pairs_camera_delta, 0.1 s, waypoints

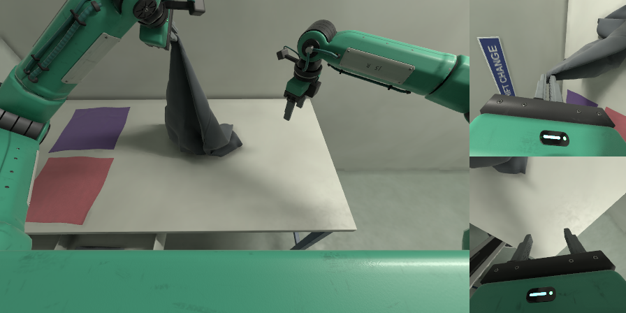R 191 -150 624, 0 57 82, 65 -62 44, 67. L -158 -313 490, 1 -25 97, -20 95 25, 7. Base. Head 0 54. Camera 1484, 0 -58 -82

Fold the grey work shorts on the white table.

R: position x=+0 y=+0 z=+0 | L: position x=-2 y=-8 z=-24 rotation rx=+3.4 ry=+0.6 rz=-1.0 grip=-7 | base forward=+0 left=+0 turn_left=+0.0 | head pan=+0.1 tilt=+0.1
